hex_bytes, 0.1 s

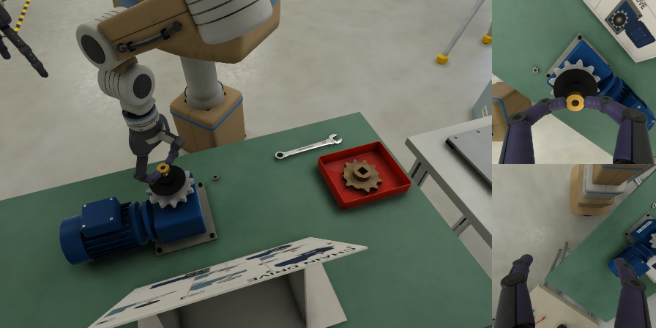R -528 379 631, 0 100 0, 84 0 -55, 126, tips 0 -74 146, 0 74 147. L -211 538 430, 0 100 0, -50 0 -87, 22, tips 0 22 130, 0 -17 130. Base. Camera 718, -4 77 63, 100 6 0

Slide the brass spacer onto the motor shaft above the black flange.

8008008008008008000008008008008008008008007FF816800800800F06800800800800800800800800800
